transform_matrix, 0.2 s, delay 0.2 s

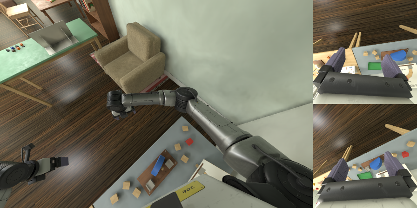R 478 68 406, 0 0 -100, 0 -100 0, 94. L 341 450 436, 0 0 -100, 0 -100 0, 94. Base. Camera 215 -23 1008, 38 -16 -91, -39 -92 0
right matrix: 1.000 0.000 -0.001 0.478 0.000 -1.000 -0.002 0.068 -0.001 0.002 -1.000 0.406; gripper: 0.094
left matrix: 1.000 0.001 0.001 0.341 0.001 -1.000 -0.002 0.450 0.001 0.002 -1.000 0.436; gripper: 0.094
base: 0.000 0.000 0.000

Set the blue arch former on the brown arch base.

right matrix: 1.000 0.000 0.001 0.478 0.000 -1.000 0.000 0.067 0.001 0.000 -1.000 0.406
left matrix: 1.000 0.001 -0.001 0.341 0.001 -1.000 0.000 0.450 -0.001 0.000 -1.000 0.437
base: 0.002 -0.007 0.214
